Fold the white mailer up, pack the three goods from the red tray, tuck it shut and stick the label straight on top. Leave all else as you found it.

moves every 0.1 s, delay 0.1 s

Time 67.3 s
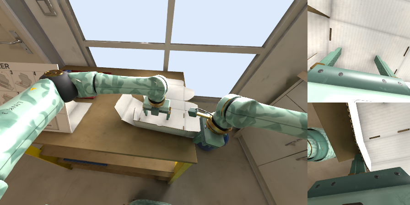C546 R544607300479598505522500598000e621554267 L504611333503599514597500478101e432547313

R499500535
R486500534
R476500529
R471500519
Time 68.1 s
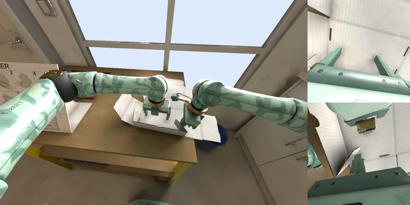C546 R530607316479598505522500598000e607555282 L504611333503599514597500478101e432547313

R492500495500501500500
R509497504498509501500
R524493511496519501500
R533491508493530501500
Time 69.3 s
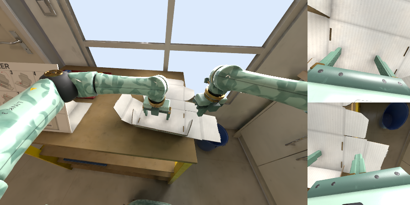C546 R556601330497600506600502509000e613542278 L504611333503599514597500478101e432547313

R524517538496521497500
R519523532496513498500
R513524524497508499500
R506521513
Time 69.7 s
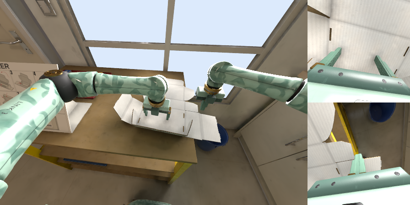C546 R566608344503600500598497480000e606543284 L504611333503599514597500478101e432547313

R502516505
R500510501
hold
hold
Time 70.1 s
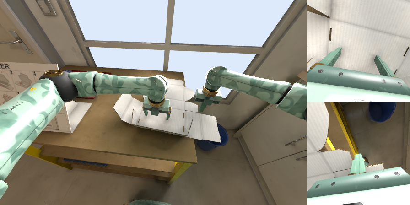C546 R567614346503600499598497478000e603547286 L504611333503599514597500478101e432547313

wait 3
R500502501
hold
hold
R500501501
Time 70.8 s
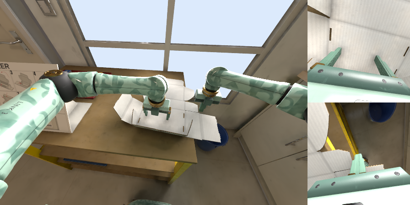C546 R567614346503600499598497478000e603547286 L504611333503599514597500478101e432547313

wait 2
R497501502 L499513499
R494501503
R491501504
R491500503
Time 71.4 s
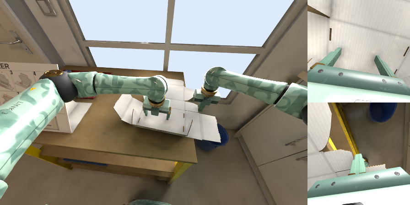C546 R565614346503600499598497478000e602547287 L504611333503599514597500478101e432547313

R495500502
R495500502500500500500 L500513499
hold
hold
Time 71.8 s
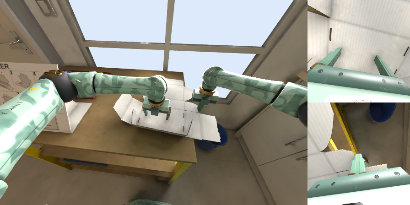C546 R564614347504600499597496478000e601547288 L504611333503599514597500478101e431547313

hold
R495500502501500501500
R494497502505500502500
R494493502509500503500
R494490501512499505500
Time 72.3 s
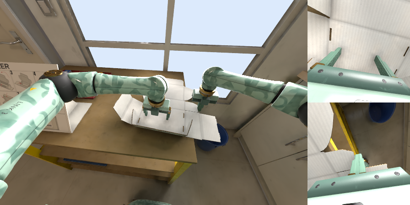C546 R564614347504600502597496478000e602547287 L504611333503599514598500478101e432547313

R493488501513498508500
R492487501512498510500
R492486501511497512500
R490485501510497512500
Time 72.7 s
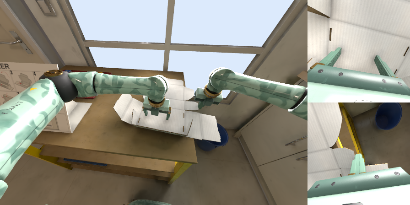C546 R563609347496598520597509479000e610547281 L504611333503599514598500478101e432547313

R490486502508497511500
R493491501505497508500
L499513499499500501500
hold
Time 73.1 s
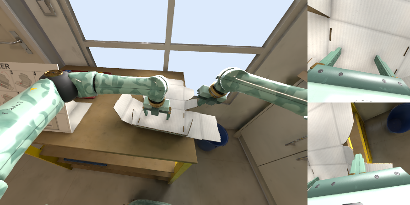C546 R560604348481593531596525485000e616548275 L504611333503599514598500478101e432547313

R499500501
R498499501
R490492503
R481485505
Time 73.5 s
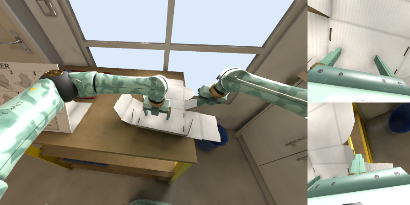C546 R560603348480593531596526485000e616548275 L504611333503599514598500478101e432547313

R473486507
R471492508
R470498508
R470503508
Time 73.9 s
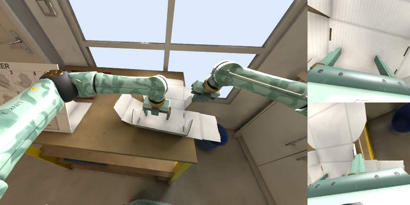C546 R550598350480593531596526486000e611546281 L504611333503599514598500478101e432547313

R471509508
R473515507
R478520505
R484522504
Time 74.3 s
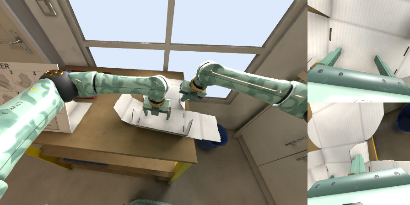C546 R538601353480593531596525485000e602547287 L504611333503599514598500478101e432547313

R491518503500500500500
R497510501
R507492499
R517477497499500499500
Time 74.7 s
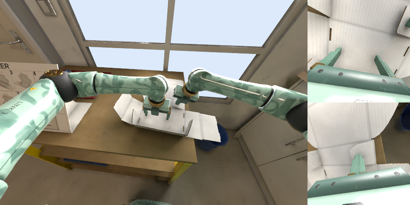C546 R533608354480593531596525485000e598551289 L504611333503599514598500478101e432547313

R531471493495502494500
R542476487491503489500
R545487477488503488500
R544498467486502489500
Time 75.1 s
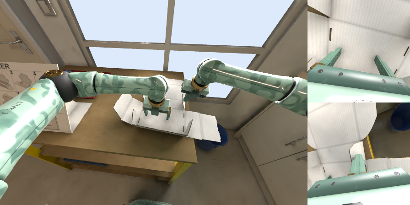C546 R545598350488596525597517482000e603543286 L504611333503599514598500478101e432547313

R543505462487502492500
R541508462489501494500
R540510462491500496500
R539512463493500498500
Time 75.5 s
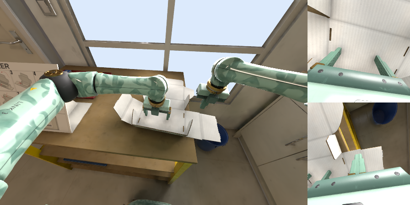C546 R562598336500600510598502478000e613539279 L504611333503599514598500478101e432547313

R539514463493500499500
R536516465494500499500
R525523477496500499500
R513530490
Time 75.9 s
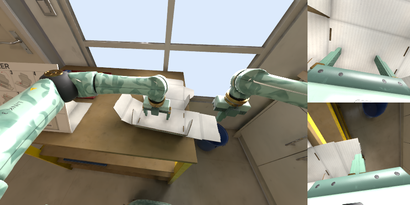C546 R578603320502600501598498478000e624540266 L504611333503599514598500478101e432547313

R505527498
R501519500
R500509501
R500503501
